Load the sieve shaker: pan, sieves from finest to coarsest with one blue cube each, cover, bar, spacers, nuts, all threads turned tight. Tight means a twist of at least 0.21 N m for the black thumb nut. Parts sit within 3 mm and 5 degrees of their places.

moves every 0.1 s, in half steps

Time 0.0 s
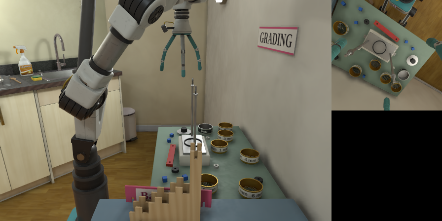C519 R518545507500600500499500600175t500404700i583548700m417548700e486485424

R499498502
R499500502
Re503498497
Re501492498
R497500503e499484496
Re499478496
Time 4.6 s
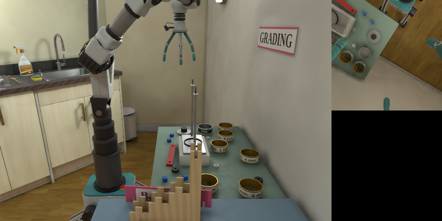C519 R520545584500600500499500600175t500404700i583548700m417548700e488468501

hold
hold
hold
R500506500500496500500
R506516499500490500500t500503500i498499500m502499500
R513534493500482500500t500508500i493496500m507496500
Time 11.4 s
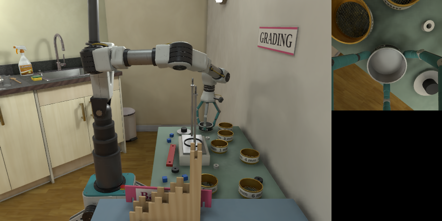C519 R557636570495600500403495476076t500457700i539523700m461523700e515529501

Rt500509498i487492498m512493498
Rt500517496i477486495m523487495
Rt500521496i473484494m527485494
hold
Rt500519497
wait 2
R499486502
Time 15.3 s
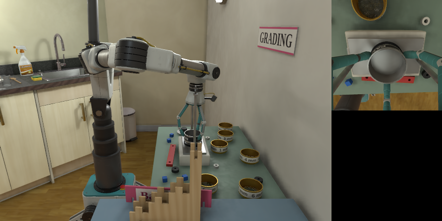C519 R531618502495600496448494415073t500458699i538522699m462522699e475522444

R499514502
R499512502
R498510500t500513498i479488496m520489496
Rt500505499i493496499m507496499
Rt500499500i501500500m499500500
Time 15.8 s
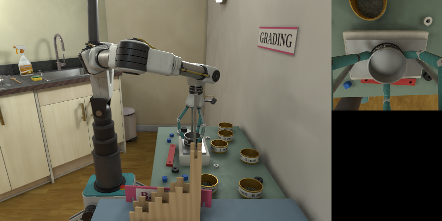C519 R531621502496600496448494415075t500458698i538523699m462522699e475523444

Rt500499500i501501500m499501500
Rt500498500i501501500m499501500
Rt500498500i502501500m499501500
Rt500494500i504502500m496502500
Rt500495501
Ri502501500m498501500
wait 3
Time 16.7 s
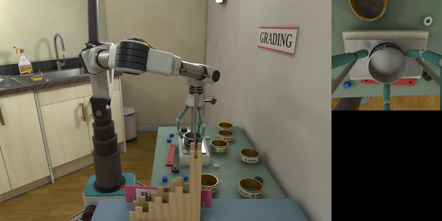C519 R531621502496600496448494415087t500450699i543525699m457525699e475523444

R499486502
R499474502e498488500
R499456502
R500448502500502500500
R515452503500510500500
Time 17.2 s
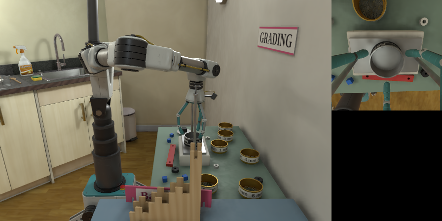C519 R532614502496600496448494415087t500450699i543525699m457525699e474520444

R533462500502522500500
R552476502502532500500
R565486505502540500500
R568496510500544500500
R570504516500548500500
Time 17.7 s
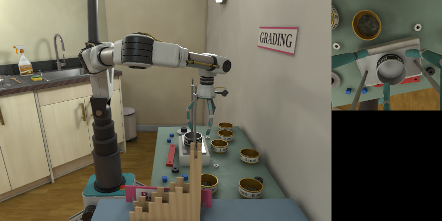C519 R544611503494600498428495431087t500450699i543525699m457525699e480519448

R567514523500548500500e549500541
R566526525500548498500t500497500i503501500m498501500e555508546
R562540528500546498500m497501500
R558550527500546498500
R551556525500542498500t500499500
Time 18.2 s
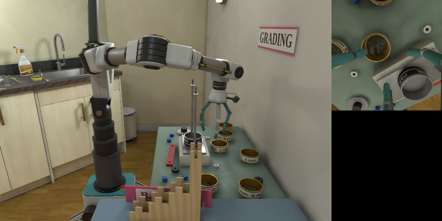C519 R557618508494600500409494460092t500448699i545526699m454526699e491521457

R545554522498538499500
R533544519498528499500
R522530513500520498500
R510516508
hold
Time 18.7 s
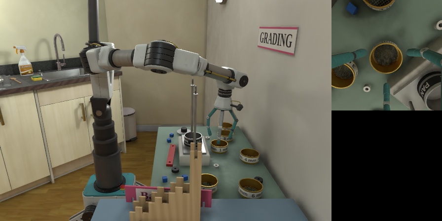C519 R564627511494600500403495476093t500447699i546526699m454526699e497526464

hold
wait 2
R498504500
R498514500498502500500
R498530500
R499540502
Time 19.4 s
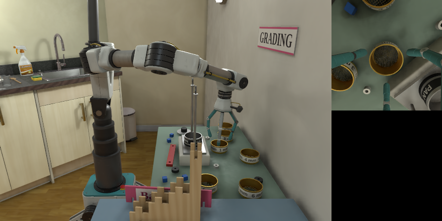C519 R564629511494600500403495477093t500447699i546526699m454526699e497527464

R499540502
R496530501
R498516500500500498500
hold
hold
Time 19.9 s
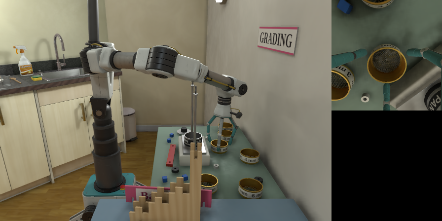C519 R564635511495600500403495477093t500447699i546526699m454526699e498530465

Rt500503500i497499500m503499500
Rt500508500i493496500m508496500
Rt500512500i490494500m511494500
Rt500512500i490494500m510494500
Rt500504499i495497499m505497499
Rt500510498i485491497m515491497
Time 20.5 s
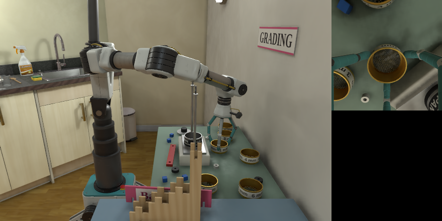C519 R564635511495600500403495477076t500457699i538522699m462522700e498530465

Rt500518496i475485494m525485494
Rt500520496i473485494m527485494
hold
hold
R499484502t500518497
R497470503500498500500
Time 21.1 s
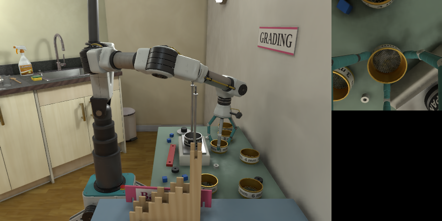C519 R564635511495600500403495477073t500458698i538522699m462522699e498530465

R495444497500490500500
R489424490500480500500e484466483
R484406483500468498500e473458474
R474398479500460500500e466452469
R463400476500454500500
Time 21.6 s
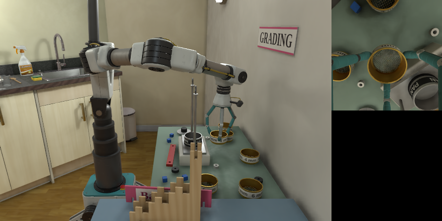C519 R562620508496600499408496462073t500458698i538522699m462522699e494522461

R453410476500452500500
R439426478500452500500
R425442479500452500500
R412460485500452502500
R403478489499452502500
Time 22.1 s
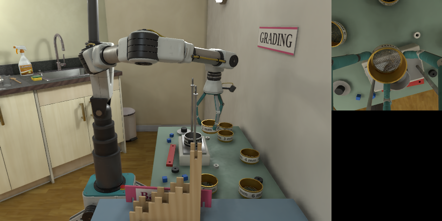C519 R549606503497600498427496432073t500458698i538522699m462522699e482516450

R402494495499456502500
R411506499498462500500e450508463
R432514500498472500500e462510472
R455516503499482502500e477506483
R476510504
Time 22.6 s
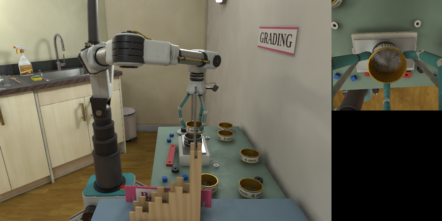C519 R532607502497600496447495416073t500458698i538522699m462522699e473518443

hold
hold
hold
hold
R499504502
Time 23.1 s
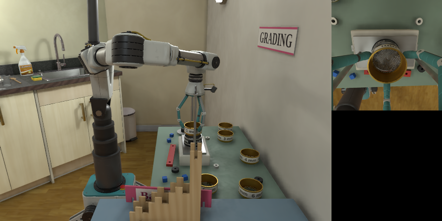C519 R531608502496600496448494415073t500458698i538522699m462522699e472518443

R499508502500498498500
R499512502i473486494m527485494
R499512502
R499512502
R499514502
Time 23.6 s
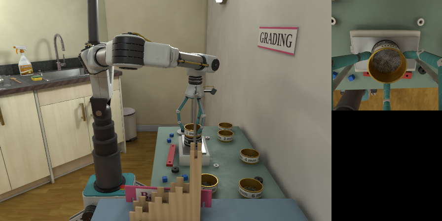C519 R531611502497600496448495414073t500458698i537522699m462522699e473519443

R499512502
R499510502t500513498i479489496m521489496
Rt500504499i493496499m507496499
Rt500499500i501500500m499500500
Rt500499500i501501500m499501500
Rt500499500i501501500m499501500
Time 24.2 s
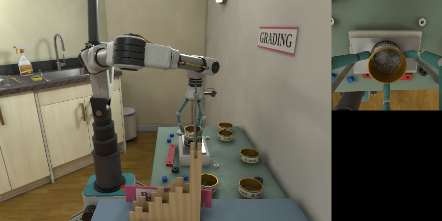C519 R531613502497600496448495414078t500456698i539524699m460523699e473520443

Rt500498500i502501500m498501500
Rt500494500i504502500m496502500
hold
Rt500496501
Rt500499501i501500500
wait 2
R499486502
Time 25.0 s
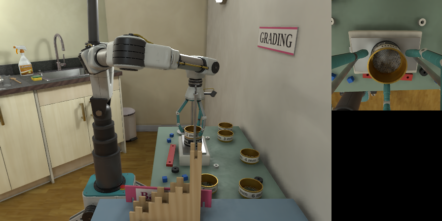C519 R531613502497600496448495414087t500450699i543525699m457525699e473520443

R499474502
R499458502
R500452500
R514454490
R535464481499502502500t500503500i498498500m502498500
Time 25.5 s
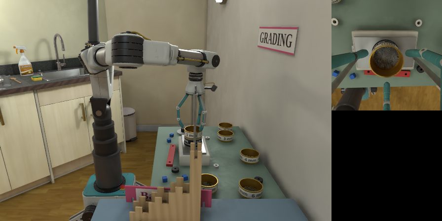C519 R532606502497600496448495414087t500450699i543525699m457525699e472518443

R561480464499504504500t500508500i493496500m507496500e523492517
R582494449499504504500t500512500i490494500m510494500e532496523
R593508432499504504500t500512500i490494500m510494500
R589516425499502502500t500512500i490494500m510494500
R563524419499500502500t500512500i490494500m510494500
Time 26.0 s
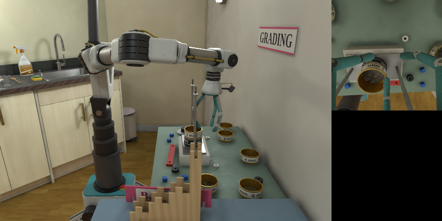C519 R548605490493600496447493416058t500466700i531518699m469518699e478517447

R531530418498498500500t500512500i490494500m510494500
R490534416498496500500t500505500i491495500m509495500
R456540414498494500500t500504500i497498500m504498500
R426544417498492499500
R407546424498492499500t500508498i494496498m507496498
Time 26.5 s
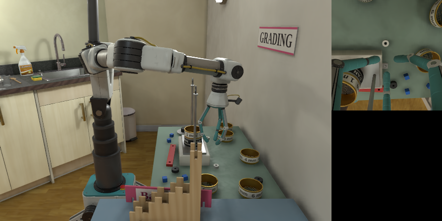C519 R547613472492600495449491414034t500478699i521512699m480512699e472522442

R393544433500490498500t500501500i499500500m501499500e397528443
R387542443500488500500t500504499i495497499m505497499
R383542450500488500500t500496501i502501501m497502501
R380542455498486500500i501501501
R378540458498486500500
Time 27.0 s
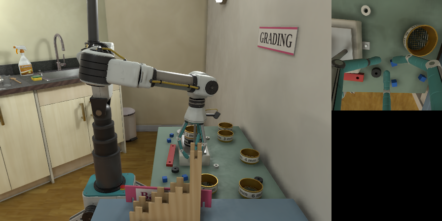C519 R524623459494600494457491410029t500479699i518510699m482510699e448529431

R379538462498486500500
R389536467500486500500
R405530474500488500500
R430522482498490500500
R452514489e447524501
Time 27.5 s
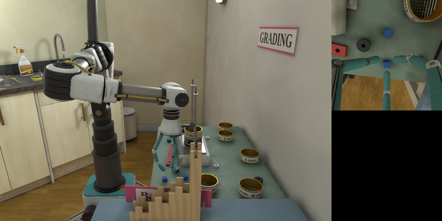C519 R502631452495600492465491407031t500478699i519511699m481511699e424538427

R472506495
R487502499
hold
hold
hold
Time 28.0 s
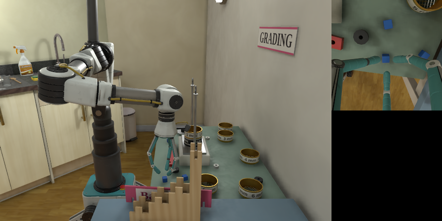C519 R499632451495600492466490406031t500478699i519511699m481511699e421540427

R499502502
R499510502502500501500
R499524502
R497532503
R496532501
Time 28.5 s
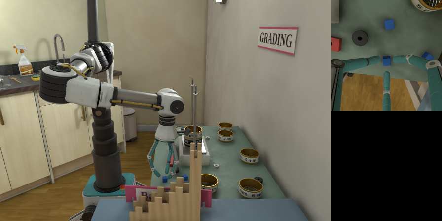C519 R499636451494600493466491406031t500478699i519511699m481511699e422539427

R499524502
hold
R499504502
hold
Rt500502500i498499500m502499500
Rt500508500i493496500m506496500
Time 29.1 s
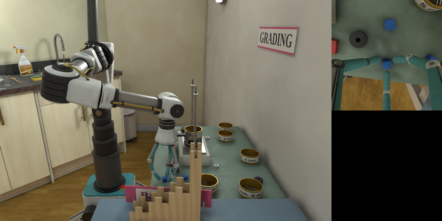C519 R499639451494600493466491406029t500479699i518510699m482511699e423539427

R499498502t500501500i499499500m501499500
Rt500505498i493496498m506496498
Rt500508497i490494496m510494496
Rt500509498i489494497m510494497
Ri491494497m508496498
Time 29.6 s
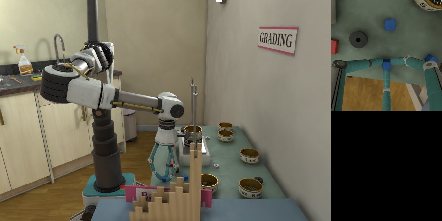C519 R499639451494600493466491406017t500484699i512508699m487507698e423539427

hold
hold
R498486500
R500476502
R514464505
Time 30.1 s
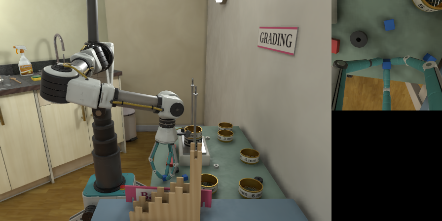C519 R499637451494600493466491406017t500485699i513508699m487507698e423539427

R531458511500502500500
R560452518500506500500
R585450527500508502500
R605448534500510502500
R615448540500510502500i492493497
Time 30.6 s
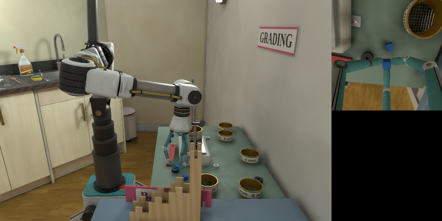C519 R514627455493600494462491408017t500485699i513508699m487507698e436534428

R617446548500510502500
R614444552500508500500
R611444557500508500500
R608444562
R602444570500506500500
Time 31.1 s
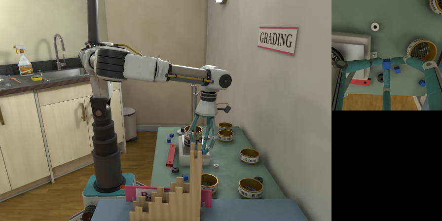C519 R539616467491599494457491410017t500484699i513508699m488507698e462526436

R593442578498506500500
R574442585498506500500e586470557
R552444588498506499500e570472551
R516448589500506498500e541474531
R480452587499508496500e514478517
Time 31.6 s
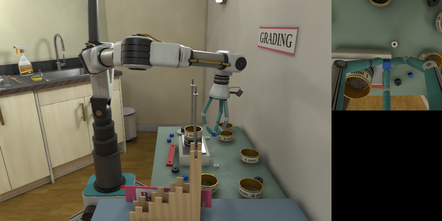C519 R551605484491599494453490412017t500484699i513508699m488507698e479520447

R443464586
R417476582501506496500
R406492572501506498500
R412504561
R435512545500504500500
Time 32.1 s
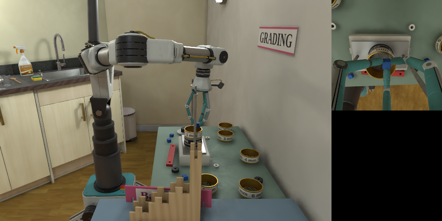C519 R535602500493600494449491414017t500484699i513508699m488507698e475518445

R460516528500502500500
R479512515
Ri492492497
hold
hold
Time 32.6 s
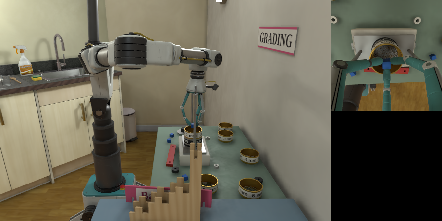C519 R531605502493600494448491415017t500484699i513507699m488507698e474519444

hold
R499502502497506505500
R497508503496512507500
R497520503494512508500
R497528503
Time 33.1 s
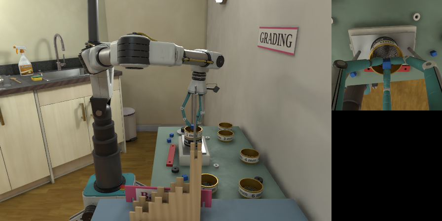C519 R531607502489599492444487418017t500484699i513507699m488507698e477519446

R496532501498504500500e509508502
R498530500
R499524502i491493496m505496498
R499516502t500506498i493495497m504497498
Rt500502499i498498499m501499499
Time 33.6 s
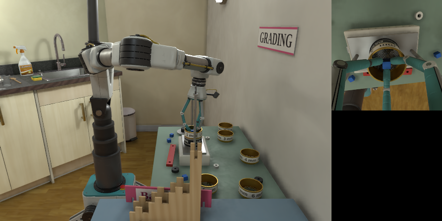C519 R531613502489599492443487419018t500484699i513507699m487507698e478520446

Rt500499500i501500500m500501500
Rt500499500i501500500m499501500
Rt500498500i502501500m499501500
Rm499501500
Rm499501500
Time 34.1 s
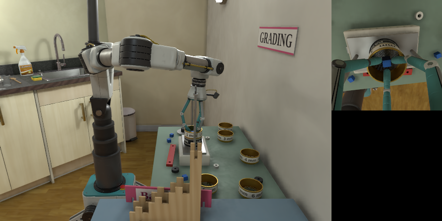C519 R531613502489599492443487419023t500481699i516509699m486509698e478521446

R499492502t500499500i502501500m498501500
R499486502m497501501
Rt500499500
Ri501501500
hold
Rm499500500
hold
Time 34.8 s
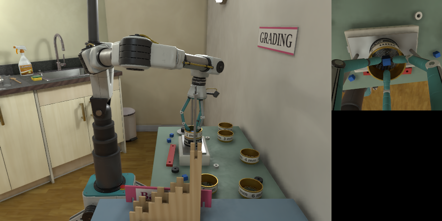C519 R531612502489599492443487419028t500480699i518510699m483510699e478520446

hold
R497486503
R499472502
R500456502
R507450502
R526456504502500500500
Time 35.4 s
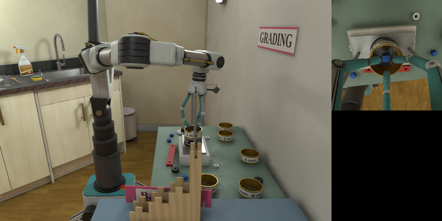C519 R531606502489599492443487419028t500480699i518510699m483510699e477518446

R549472509504498499500
R577490527503498497500e546494538
R592506548505496495500e565498554
R595520576504496493500e574500568
R589528596504496491500t500497500i502501500m498502500
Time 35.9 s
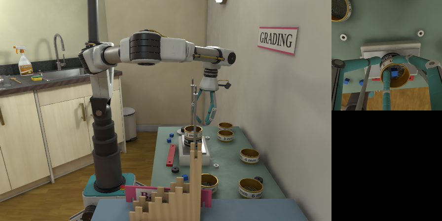C519 R547604509491599495444491417028t500480699i518510699m483510699e487517455

R579534606504496491500
R573538612504496491500t500496500i503502500m497502500
R569540615504498491500t500492500i506504500m493504500
R565542616502498491500t500496500i503502500m497502500
R566542618502498491500t500493500i506503500m494503500
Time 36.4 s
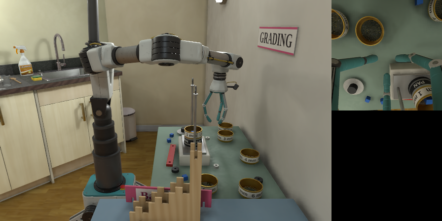C519 R564613532496600497446495416043t500472699i524514699m476514699e503521474

R564542618502498491500t500497500i503502500
R563542616503498489500t500492500i508504500m492504500
R563542614503498489500t500489500i510506500m490506500
R559540605504498491500t500485500i514508500m486508500
R550536595502498491500t500484500i514508500m486508500
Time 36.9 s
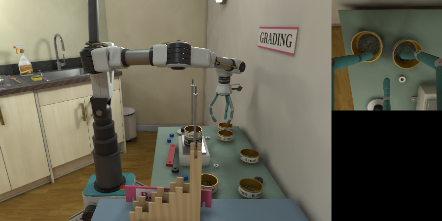C519 R578622556502600499447500415071t500458699i536521699m464521699e514529496

R538526571
R524516550501498494500
R512506526
R503502512
hold
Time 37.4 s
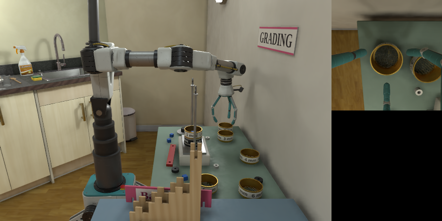C519 R584626566505600499448502415092t500447699i545526699m455526699e516533507

hold
hold
R498506500
R499514502
R499532502
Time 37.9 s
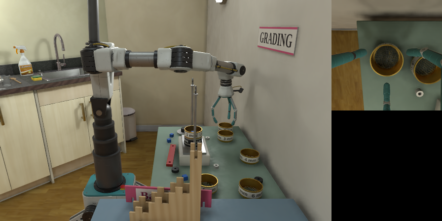C519 R584628566505600500448502415092t500447699i545526699m455526699e516534507

R499542502
R496542501e500522508
R498532500
hold
R499504502
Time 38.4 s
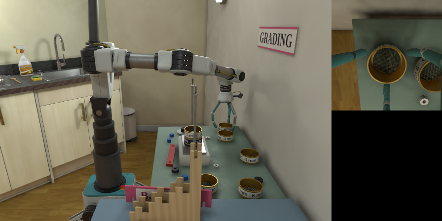C519 R584635566505600500448502415092t500447699i545526699m455526699e517537509

hold
Rt500503500i497499500m503499500
Rt500509500i493496500m507496500
Rt500512500i489494500m510494500
Rt500512500i490494500m510494500
Rt500505499i493496499m507496499
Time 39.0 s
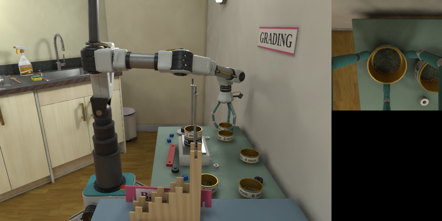C519 R584635566505600500448502415076t500457699i538523700m462523700e517537509

Rt500512498i483490497m517490497
Rt500520496i473484494m527484494
Ri473484494
hold
Rt500520497
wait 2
R497488503
R496474501
R490448494502500500500
